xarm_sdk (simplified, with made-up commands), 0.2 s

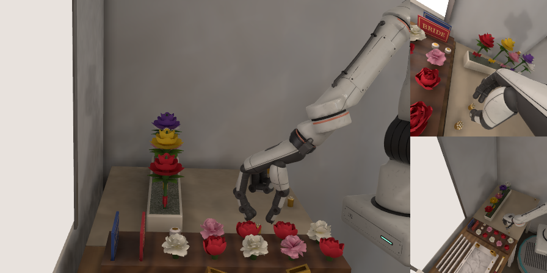R 485 13 56, 0 -1 -100, 72 -70 0, 28, tips 21 42 176, 34 92 178, 9 91 178, -14 57 94, -30 55 85. Base. Camera 1029 1158 553, -32 -92 -24, -95 31 5
arm.set_servo_cartesian([485.2, 13.3, 56.1, 179.9, 0.3, 45.9])
arm.set_gripper_position(177)
arm.move_thumb(21.0, 41.6, 176.4)
arm.move_index(33.6, 91.6, 177.7)
arm.move_middle(9.5, 91.0, 177.8)
arm.move_ring(-14.0, 57.2, 94.1)
arm.move_little(-29.9, 55.0, 84.9)
base.move(0.0, 0.0, 0.0)

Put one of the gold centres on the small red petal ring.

arm.set_servo_cartesian([485.2, 12.9, 54.6, 180.0, 0.3, 45.9])
arm.set_gripper_position(175)
arm.move_thumb(20.6, 41.8, 176.5)
arm.move_index(33.6, 91.4, 177.3)
arm.move_ring(-14.1, 57.2, 94.1)
arm.move_little(-29.5, 55.1, 84.9)
base.move(-0.1, 0.0, 0.0)
